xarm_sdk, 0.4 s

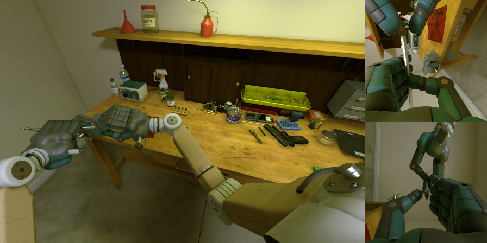R 628 25 288, 40 91 0, -3 1 100, 19, tips 0 -24 180, 43 21 183, 14 21 183, -14 21 183, -43 21 183. L 670 140 249, 81 -36 -46, -42 19 -89, 0, tips 0 -29 148, 43 -48 185, 14 -48 185, -14 -48 185, -43 -48 185. Camera 96 -39 694, 67 -36 -65, -46 -89 0
right.set_servo_cartesian([628.5, 25.0, 287.8, 89.9, 1.9, 156.2])
right.set_gripper_position(105)
right.move_thumb(0.0, -23.6, 180.0)
right.move_index(42.7, 21.5, 183.4)
right.move_middle(14.2, 21.5, 183.5)
right.move_ring(-14.2, 21.5, 183.5)
right.move_little(-42.7, 21.5, 183.4)
left.set_servo_cartesian([669.7, 139.6, 248.9, -117.2, 0.2, -113.9])
left.set_gripper_position(0)
left.move_thumb(0.0, -28.7, 148.3)
left.move_index(42.7, -47.7, 185.3)
left.move_middle(14.2, -47.7, 185.3)
left.move_ring(-14.2, -47.7, 185.3)
left.move_little(-42.7, -47.7, 185.3)

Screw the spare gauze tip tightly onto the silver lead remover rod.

right.set_servo_cartesian([632.1, 24.3, 287.7, 89.9, 51.0, 156.4])
right.set_gripper_position(109)
right.move_thumb(0.0, -24.8, 179.7)
right.move_middle(14.2, 22.1, 183.5)
right.move_ring(-14.2, 21.5, 183.4)
left.set_servo_cartesian([669.5, 139.6, 249.2, -117.2, 0.2, -113.9])
left.move_thumb(0.0, -34.1, 145.5)
left.move_index(42.7, -36.7, 184.0)
left.move_middle(14.2, -36.7, 184.0)
left.move_ring(-14.2, -36.7, 184.0)
left.move_little(-42.7, -36.7, 184.0)
